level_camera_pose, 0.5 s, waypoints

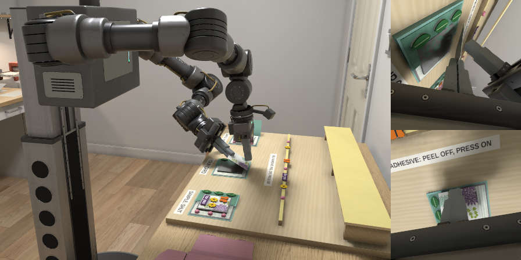R 163 410 1031, 17 98 -4, -25 0 -97, 0. L 108 409 1048, 61 41 -67, 46 -88 -12, 1. Base. Camera 474, 0 30 95, 100 0 0
R541603508517598496475500403000 L527602512561541433546412488001 B500500500

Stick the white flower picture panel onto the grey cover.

R537610509 L523606513562541433545412488000
